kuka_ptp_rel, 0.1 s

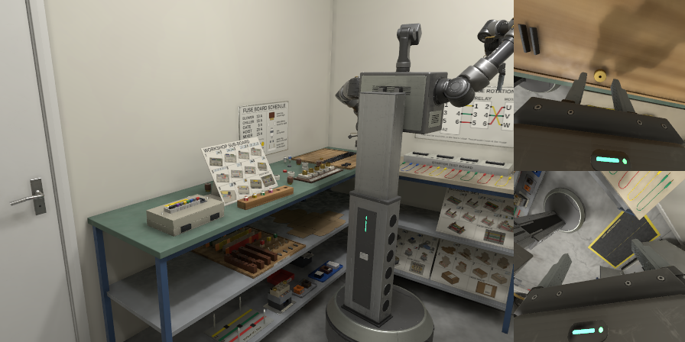R joints -30 146 61 116 -77 47 101, 418 -259 532, 0 0 -100, 90 -44 0, 110. L joints 82 49 -124 68 -50 9 33, 522 515 47, 0 0 -100, 99 15 0, 45. Torso joints 904. Base. Camera -1719 -980 635, 63 73 -25, 75 -66 -1

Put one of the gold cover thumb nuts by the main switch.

R: PTP_REL {A1 -0.04, A2 0.05, A3 -0.02, A4 -0.07, A5 0.00, A6 -0.01, A7 -0.03}
L: PTP_REL {A1 -0.88, A2 -0.47, A3 0.06, A4 -1.03, A5 0.59, A6 0.24, A7 -0.22}
